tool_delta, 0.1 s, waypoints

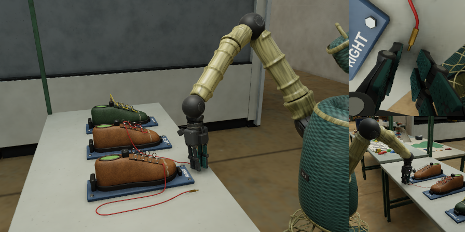R 88 580 1017, 9 99 -13, 81 0 59, 24. Camera 1426, 0 35 94, 100 1 0

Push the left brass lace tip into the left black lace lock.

R512501488500461500500
